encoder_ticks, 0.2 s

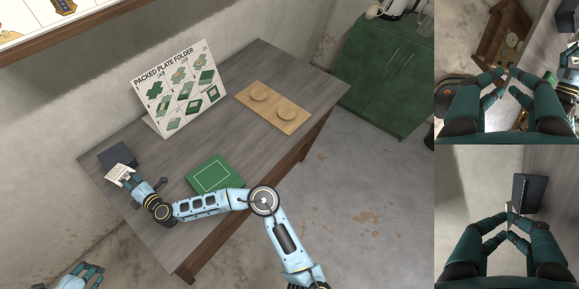R joints 111 37 -118 86 -159 51 96, 748 -240 956, 97 -17 -17, -18 -1 -98, 0, tips 18 -4 130, 19 6 130, -19 5 130, -19 -5 130. L joints 90 16 -55 56 -91 90 -32, 619 38 950, 17 -53 -83, 26 -79 56, 7, tips 19 11 131, 19 -11 131, -19 -11 131, -19 11 131. Torso joints 492. Base. Camera 268 -85 1745, 30 -47 -83, -85 -53 0
3315,2473,708,3024,239,2632,3141,0,18,-4,130,19,6,130,-19,5,130,-19,-5,130,3077,2230,1421,2685,1011,3077,1682,7,19,11,131,19,-11,131,-19,-11,131,-19,11,131,492,0,0,2048

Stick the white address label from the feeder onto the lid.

3334,2571,705,3107,201,2484,3106,0,18,14,118,19,-23,110,-19,-22,111,-19,22,110,3076,2231,1420,2688,1010,3076,1685,6,19,11,131,19,-11,131,-19,-11,131,-19,11,131,492,0,0,2048
